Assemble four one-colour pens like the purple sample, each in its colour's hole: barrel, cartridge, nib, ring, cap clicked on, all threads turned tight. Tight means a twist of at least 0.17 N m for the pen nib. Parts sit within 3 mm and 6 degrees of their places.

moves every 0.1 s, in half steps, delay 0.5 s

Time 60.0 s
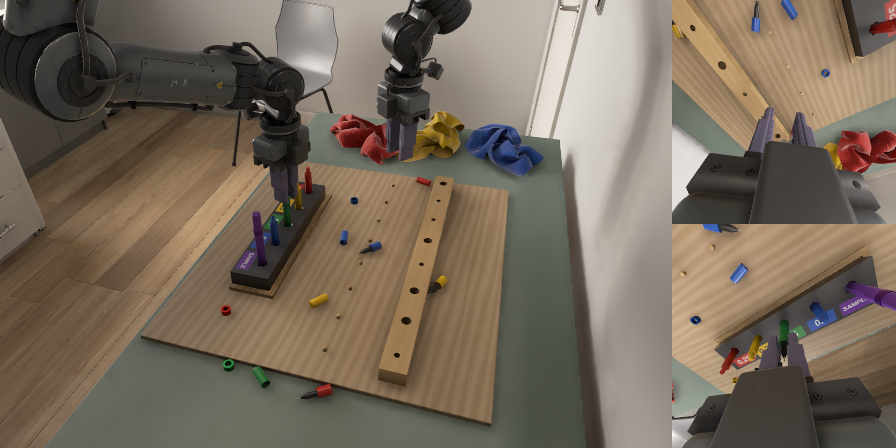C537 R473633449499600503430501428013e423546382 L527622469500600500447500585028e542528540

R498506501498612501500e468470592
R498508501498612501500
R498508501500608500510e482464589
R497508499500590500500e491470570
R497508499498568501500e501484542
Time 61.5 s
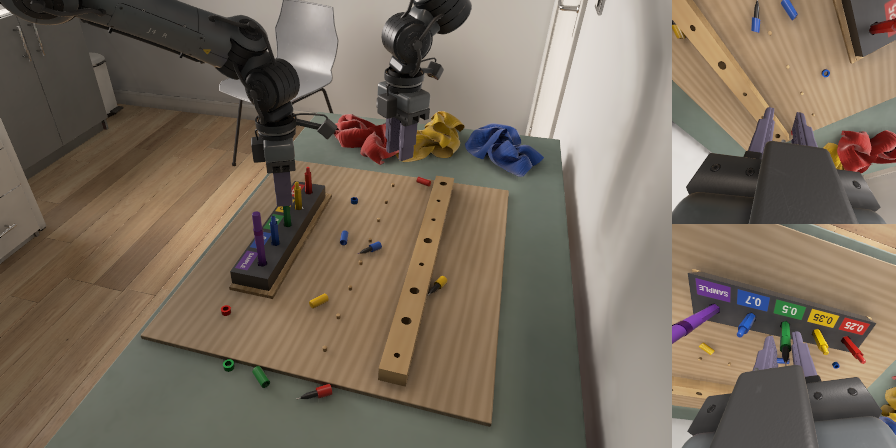C537 R472634449501600499486501599023e405533425 L527622469500600500447500585028e542527540

R501502497500392500500e525534413
R503502501503390501500
R502500499501390502500e537526417
R502500499500392500500
R502502499502392499500e542516426
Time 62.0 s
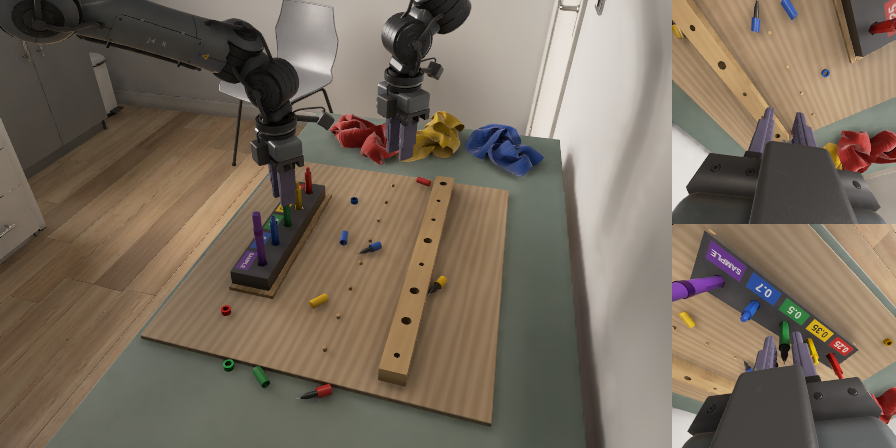C537 R473633449502600500442501581023e406536417 L527622469500600500447500585028e542527540

R501500502503392501500
R503500501501392502500
R503500503501392502500
R501500502503392501500
R501500502503392501500
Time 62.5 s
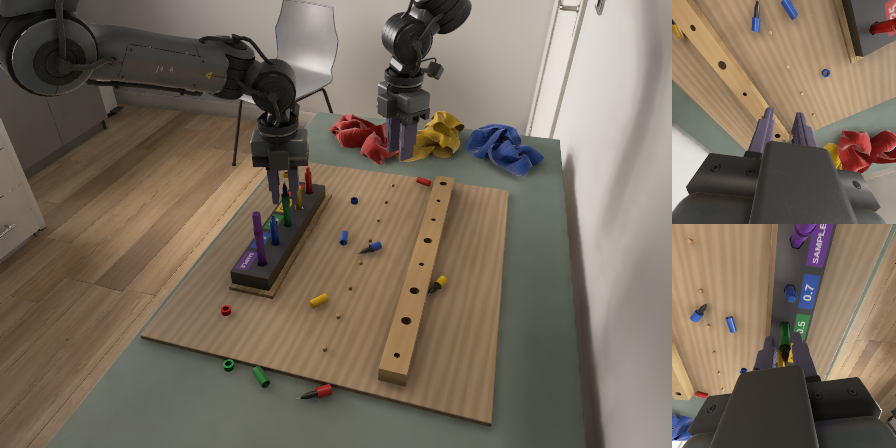C537 R473634449501600501401501489023e415544394 L527622469500600500447500585028e542527540

R501502502501392502500
R501502504503392501500
R499500503503392501500
R498500501501392502500
R501500502501392502500
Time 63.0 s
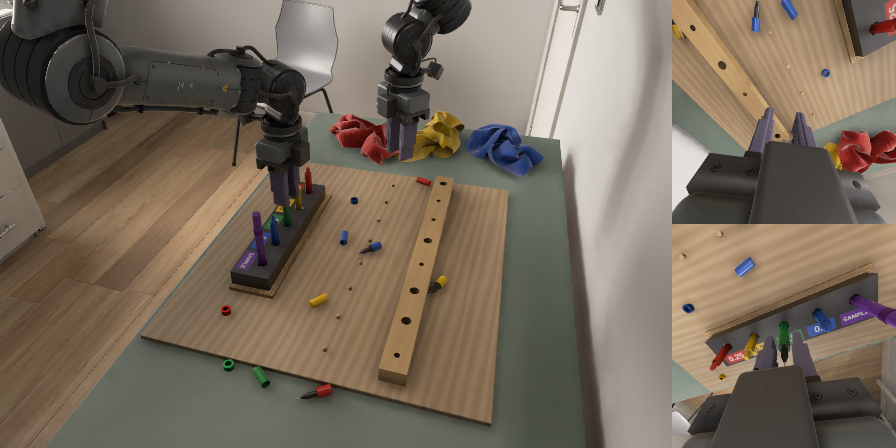C537 R473634449498600501461500408023e427547379 L527622469500600500447500585028e542528540

R499500504503392501500e551502488
R499502503503392501500
R500502500503392501500
R498500501503392501500
R498500501501392502500
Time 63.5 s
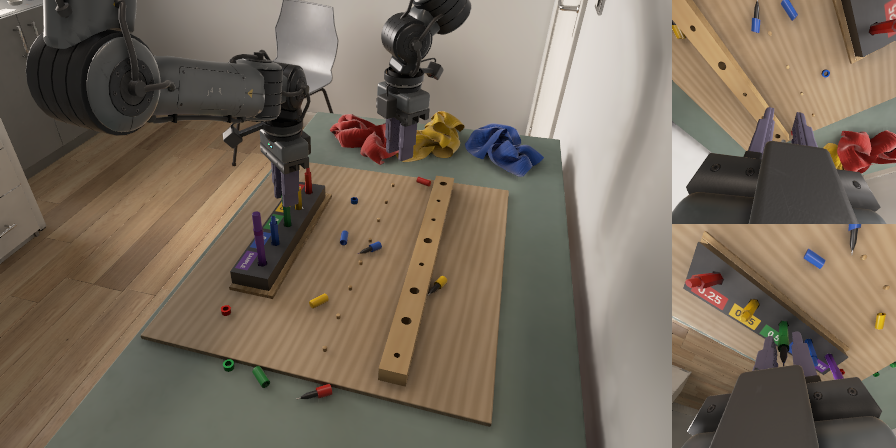C537 R473634449497600499561501421023e438548373 L527622469500600500447500585028e542528540

R500500500501392502500
R499500503503392501500
R498502501503392501500
R499502498501392502500
R500500500503392501500
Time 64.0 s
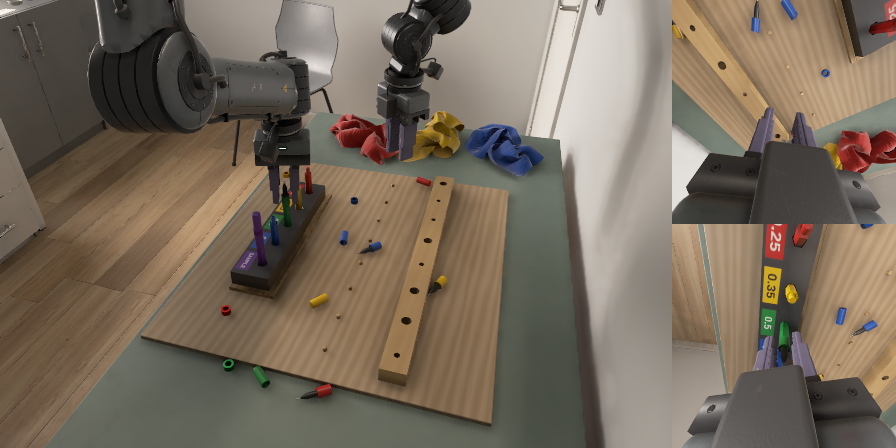C537 R473634449498600498599502514023e454548371 L527622469500600500447500585028e542527540

R500500500503392501500
R499500498503392501500
R500500500503396501476
R499500498500412500500
R499502498500436500500
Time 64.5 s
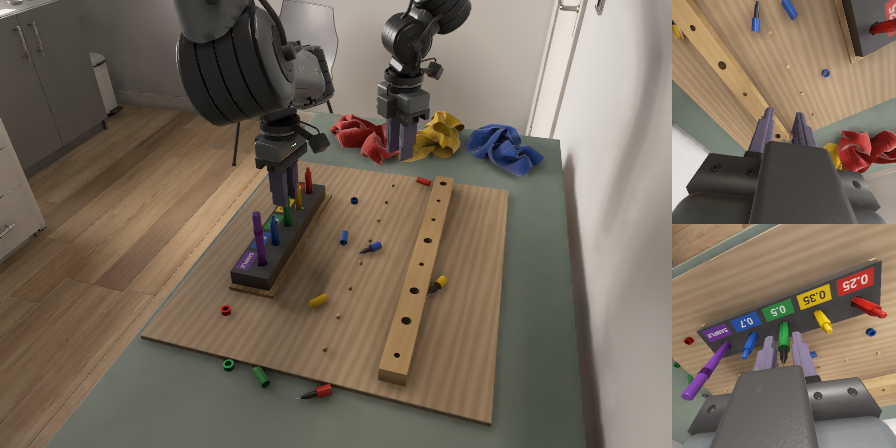C537 R473634450499600498536502593023e474545373 L527622469500600500447500585028e542527540

R498500501501466502500
hold
R500500500
R500500500500500500500
hold
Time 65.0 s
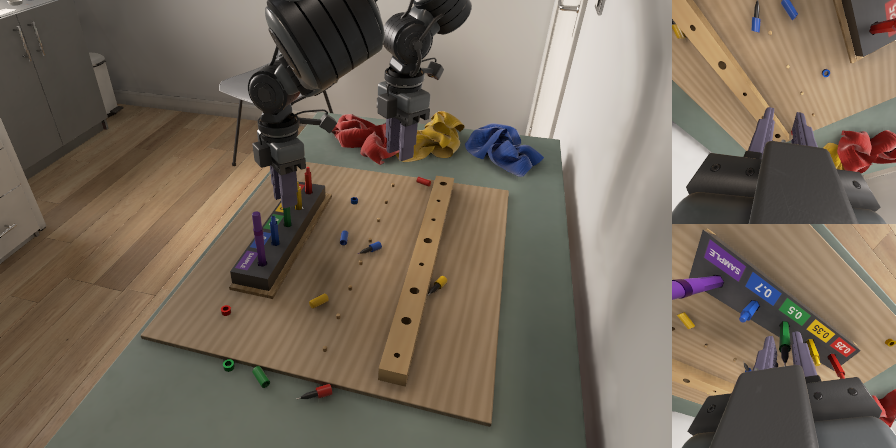C537 R473635449500600499446501584021e495538380 L527622469500600500447500585028e542527540

hold
R500500500500526500500
R500500500500554500500
R501500502502580499500
R501500502502600499500
R501500502500606500500
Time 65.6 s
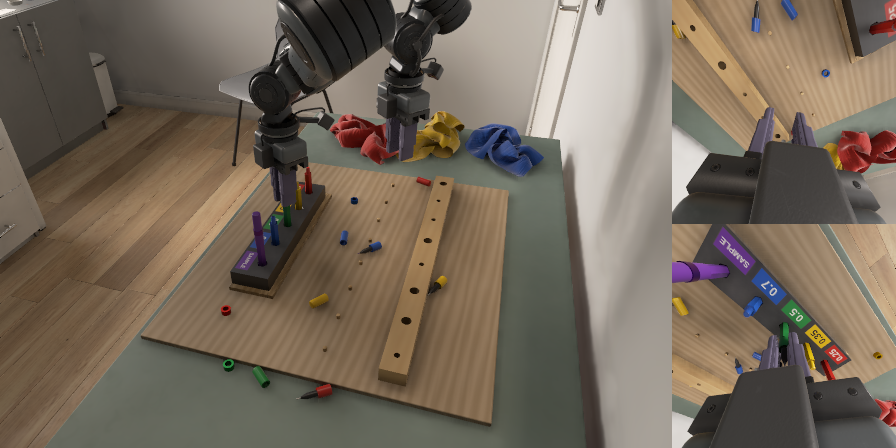C537 R473635449500600499438500578014e498536381 L527622469500600500447500585028e542527540

R501502502500606500500
R500502500500608500500
R500500500500608500500
R502500499500606500500
R502500499499606498500
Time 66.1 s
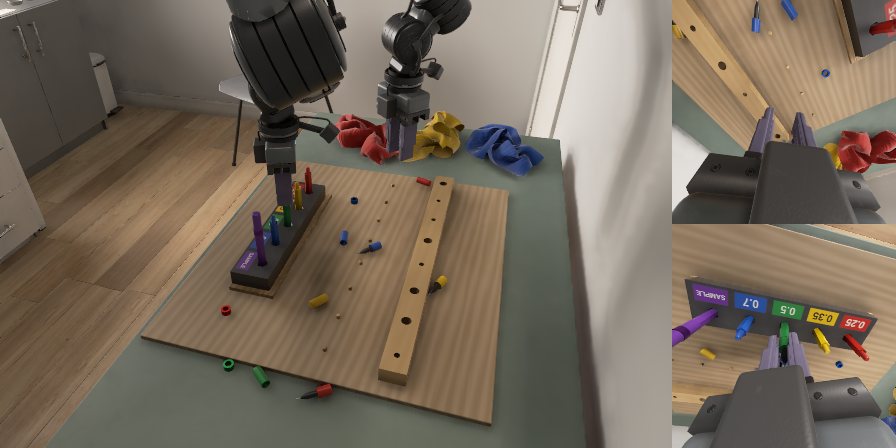C537 R473635449499600500502500600014e486541375 L527622469500600500447500585028e542527540

R500500500499606498500
R499500498500606500500
R501500497500608500500
R499500498500608500500
R499500498498606501500
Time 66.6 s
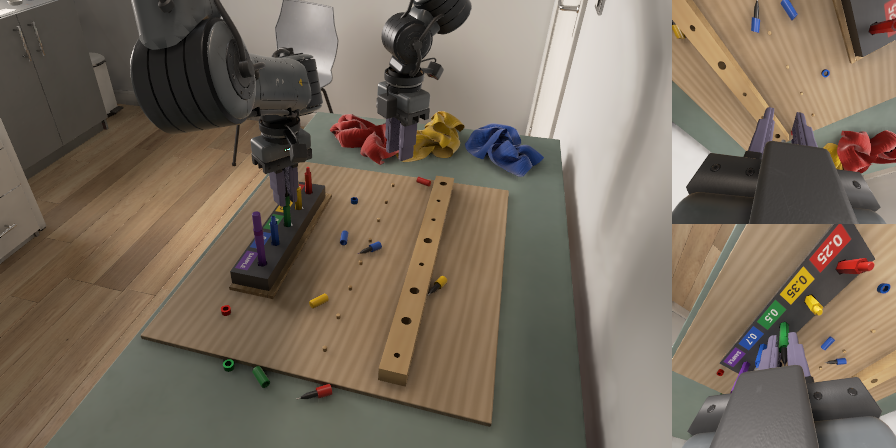C537 R473635449499600500587501549014e464546369 L527622469500600500447500585028e542527540

R499500498498606501500
R499500498498606501500e464500513
R499500498498606501500
R500500500500606500500
R498500501500606500500
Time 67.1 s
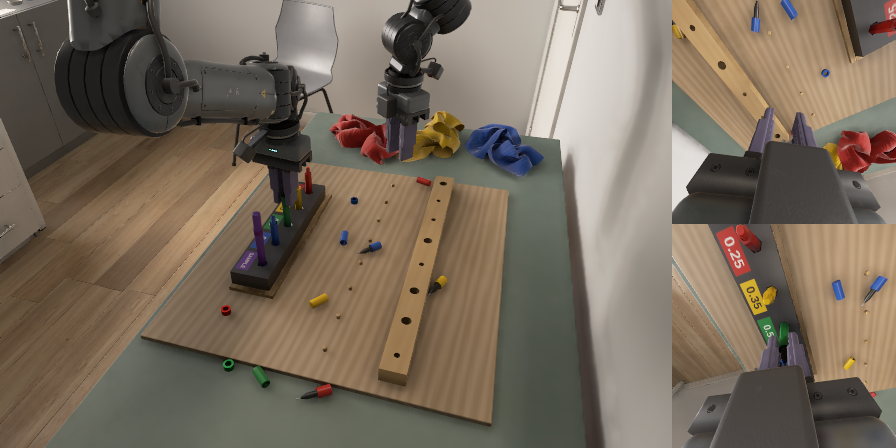C537 R473635449500600501586501449014e447547369 L527622469500600500447500585028e542527540

R500500500498606501500
R500502500498606501500
R500500500500608500500
R500500500500606500500e462498547
R501500502498606501500
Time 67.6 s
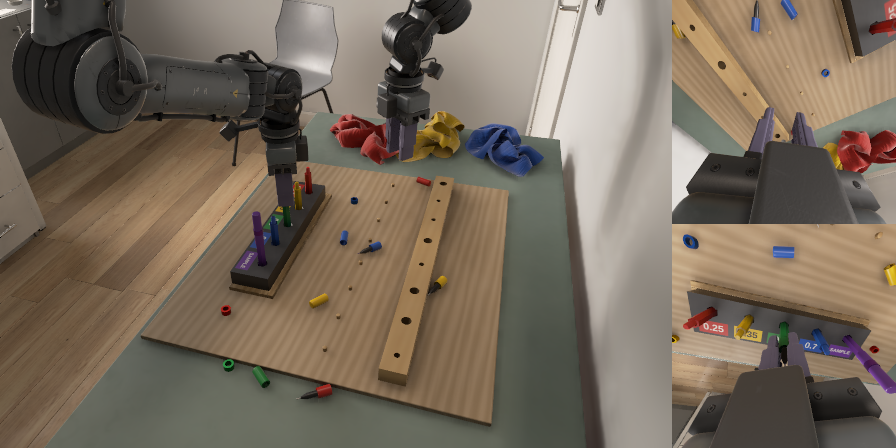C537 R473635449500600501500501400014e435547373 L527622469500600500447500585028e542527540

R501500502498606501500
R501500502500606500500e460486567
R500500500500606500500
R501500502500606500500
R501500502498608501500e469474581
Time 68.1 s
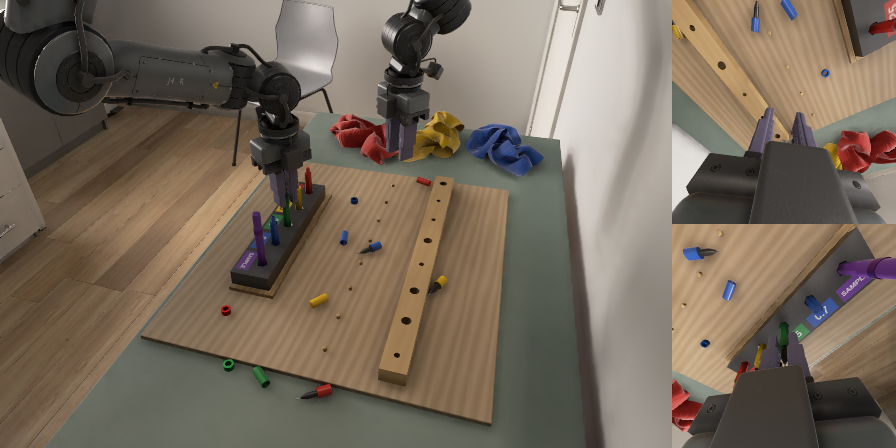C537 R473635449500600500414500450014e423546385 L527622469500600500447500585028e542528540

R500500500498606501500
R500500500500602500510e479468580
R500500500499586498500
R500500500498564501500
R502500499498534501500
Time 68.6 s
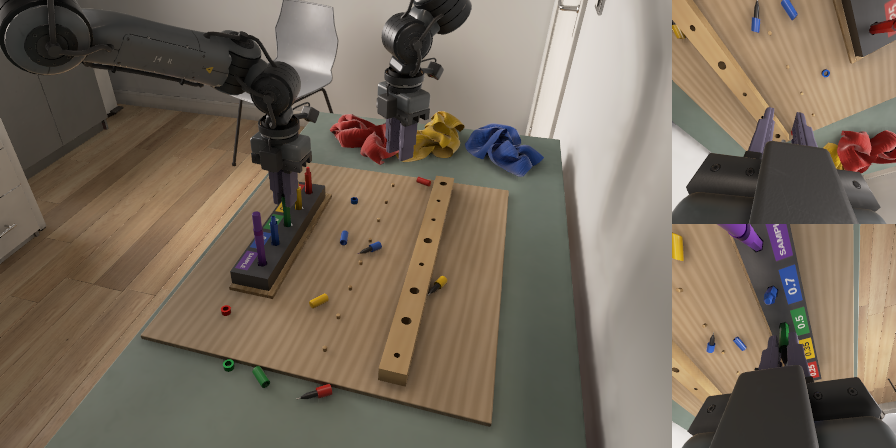C537 R473635449500600500413500549014e411542405 L527622469500600500447500585028e542528540

R503500501500510500500
hold
hold
hold
hold
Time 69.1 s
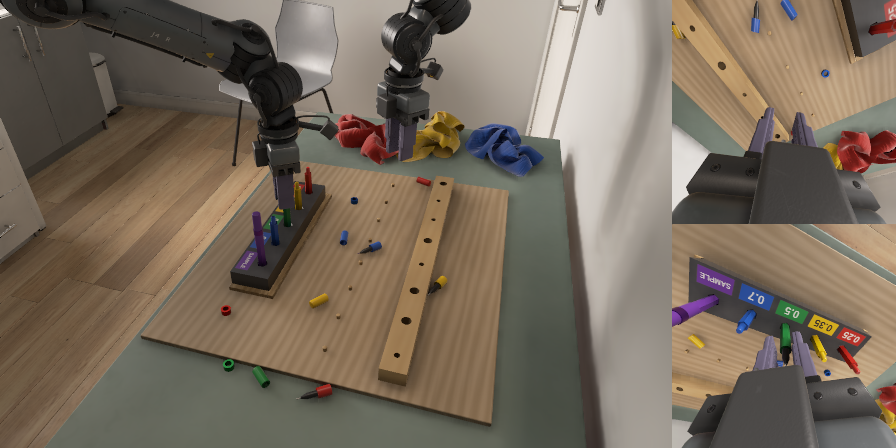C537 R473635449499600500475500597024e406534425 L527622469500600500447500585028e542528540

hold
R500500500500474500500e502512472
R500500500500444500500
R501500497500418500500
R503498501500398500500e519534419
R500500500500390500500
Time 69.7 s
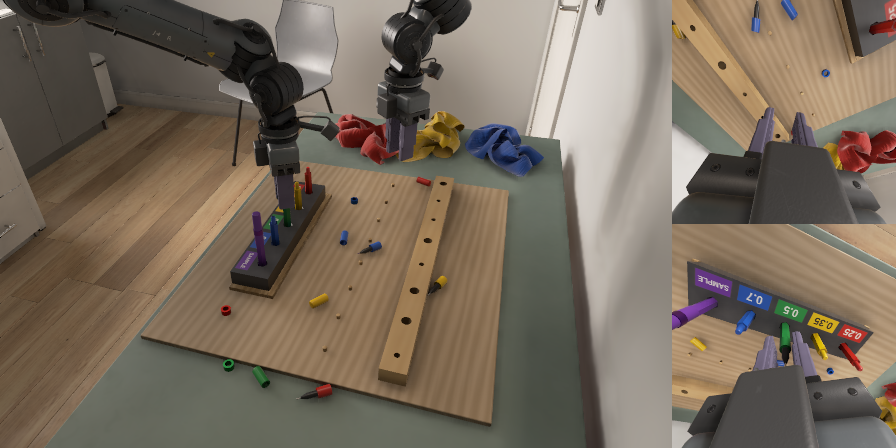C537 R473635449499600500476500597024e406533426 L527622469500600500447500585028e542527540

R499500498500390500500e534530414
R501500502500390500500
R500500500501390502500e543520422
R500500500501390502500
R502500499502390499500
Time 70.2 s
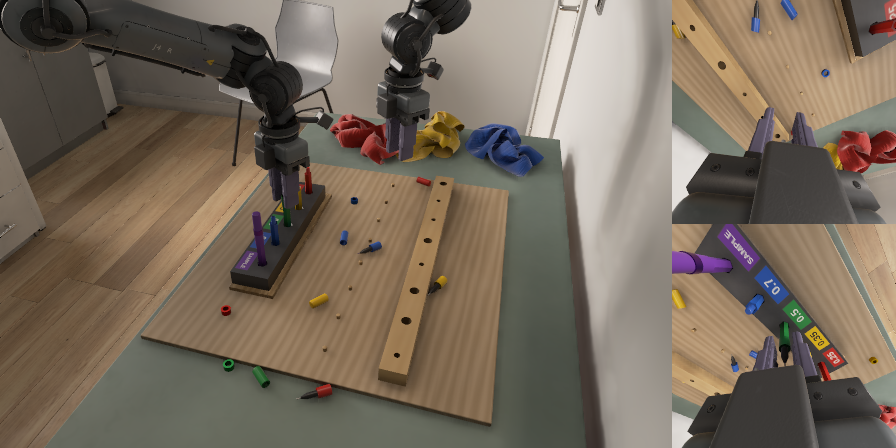C537 R473635449500600499425500566024e409539412 L527622469500600500447500585028e542527540

R501500502503390501500
R499500503501392502500e546506446
R501500502500392500500
R502500499500390500500
R501498502501390502500
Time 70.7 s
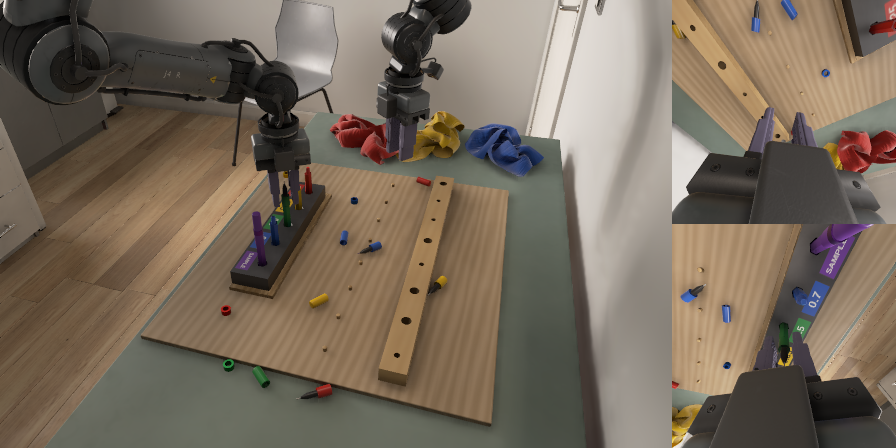C537 R473635449500600499406500466024e421546390 L527622469500600500447500585028e542527540

R501498502501390502500
R501500502503392501500
R498500501502392499500
R498500501500390500500
R500500500498390501500
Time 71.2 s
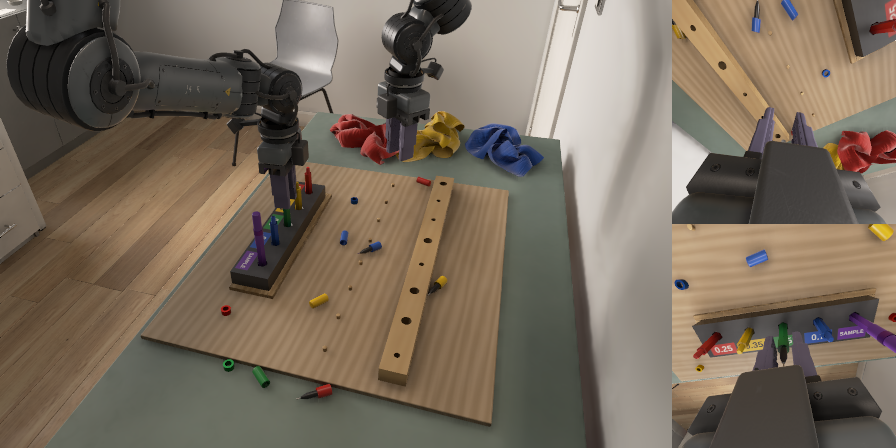C537 R473635449501600499485500401024e433548376 L527622469500600500447500585028e542528540

R501500502501390502500
R500500500501390502500
R500500500500390500500e565496501
R501500502500390500500
R500500500500392500500
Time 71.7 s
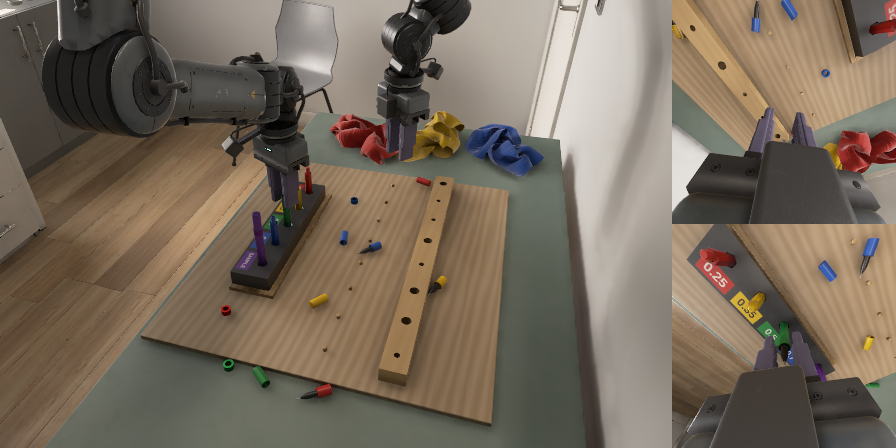C537 R473635449501600500579500439024e445547369 L527622469500600500447500585028e542528540

R498500501501392502500
R500500500498390501500
R501500502500390500500
R501500502501390502500
R500500500498390501500
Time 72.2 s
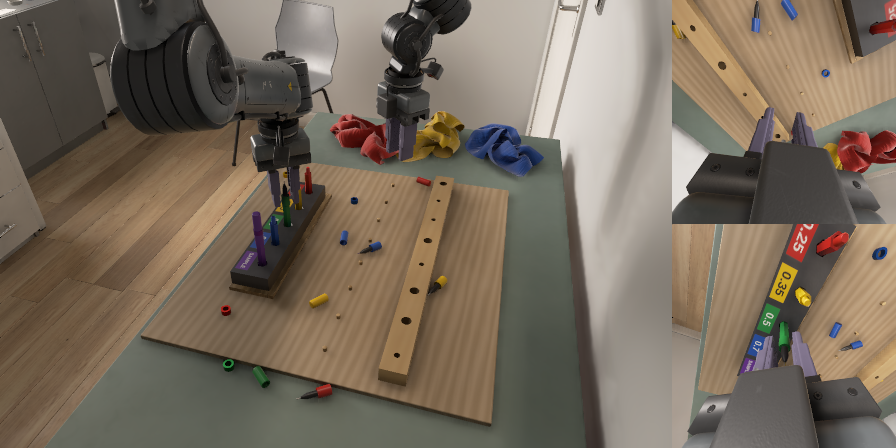C537 R473635449501600500591499541024e462546369 L527622469500600500447500585028e542527540

R500500500500392500500
R498500501500396500476
R499500498500412500500
R500500500499434503500
R500500500499464503500e514492512
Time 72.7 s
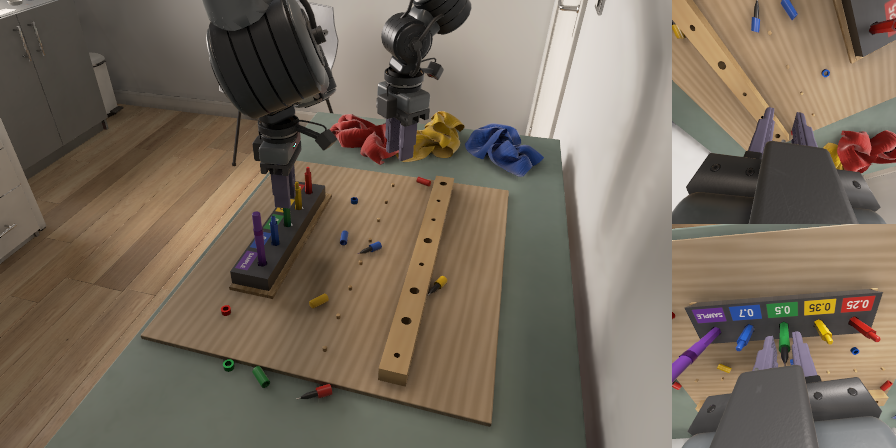C537 R473635449500600500508500600024e483542374 L527622469500600500447500585028e542527540

R501500502500490500500
hold
hold
hold
hold
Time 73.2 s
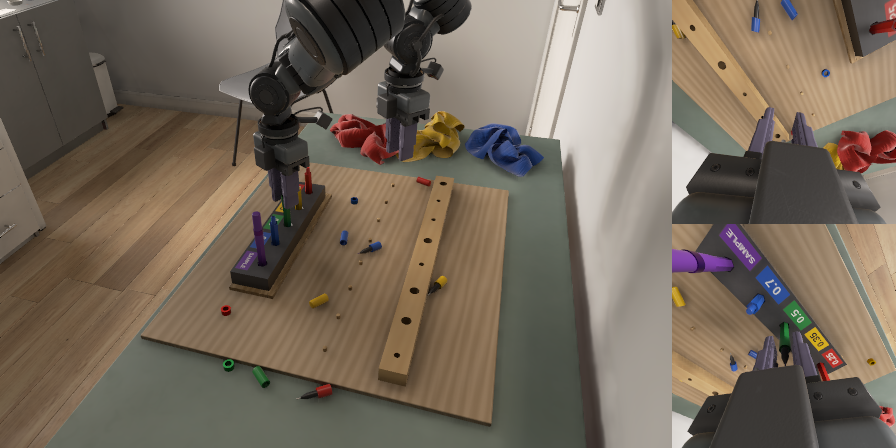C537 R473635449500600500428500569024e501534383 L527622469500600500447500585028e542527540

R498500501500526500500
R498500501500554500500
R498500501502580499500
R500500500502600499500
R500500500500608500500
R501500502500610500500
